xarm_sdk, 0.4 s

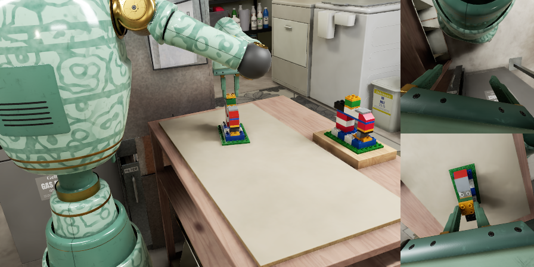R 320 -457 912, -1 0 -100, -14 99 0, 31. L 244 33 713, 0 0 -100, 0 100 0, 110. Base. Camera -903 -473 1321, 91 10 -41, 7 -99 -8
right.set_servo_cartesian([320.2, -457.1, 911.9, 179.8, -0.8, -172.0])
right.set_gripper_position(236)
left.set_servo_cartesian([244.5, 32.6, 713.3, 179.9, 0.0, 180.0])
left.set_gripper_position(850)
base.move(0.0, 0.0, 0.0)

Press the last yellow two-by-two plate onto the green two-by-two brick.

right.set_servo_cartesian([320.5, -457.0, 898.1, 179.8, -0.9, -172.1])
right.set_gripper_position(160)
left.set_servo_cartesian([244.5, 32.3, 713.2, 179.9, 0.0, 180.0])
base.move(-0.1, 0.0, 0.0)
